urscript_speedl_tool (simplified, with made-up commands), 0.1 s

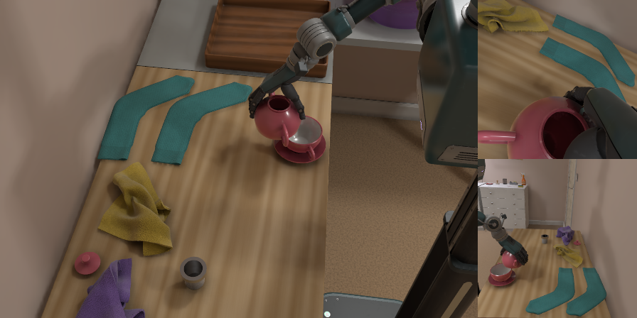R 104 1002 975, 15 95 -28, -95 21 23, 96, tips 15 -11 122, 21 114 119, 4 113 122, -13 109 120, -28 107 101. Base. Camera 1135, 0 77 64, 100 0 0

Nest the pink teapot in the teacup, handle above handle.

speedl(in_tool([-0.044, -0.111, -0.006, 0.13, -0.07, -0.23]), a=5)
rq_move(2)
set_thumb([0.000, 0.000, 0.000])
set_index([0.000, 0.000, 0.000])
set_middle([0.000, 0.000, 0.000])
set_ring([0.000, 0.000, 0.000])
set_little([0.000, 0.000, 0.000])
set_base([0.000, 0.000, 0.00])
